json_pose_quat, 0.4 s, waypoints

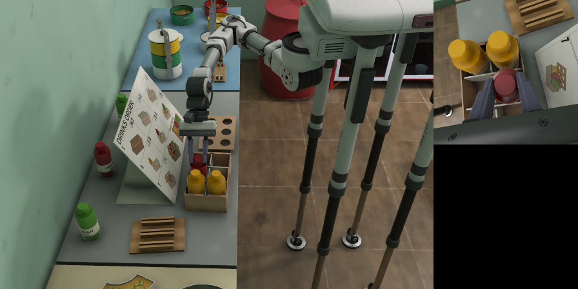R 580 143 132, 7 57 -82, 99 -12 0, 31. Base. Camera 563 1164 1065, -3 -76 -65, -100 7 -3
{"arm": {"position": [0.580, 0.143, 0.132], "rotation": [0.199, -0.713, -0.633, -0.227], "gripper": 0.031}, "base": [0.000, 0.000, 0.000]}

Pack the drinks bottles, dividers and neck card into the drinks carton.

{"arm": {"position": [0.580, 0.144, 0.129], "gripper": 0.047}}
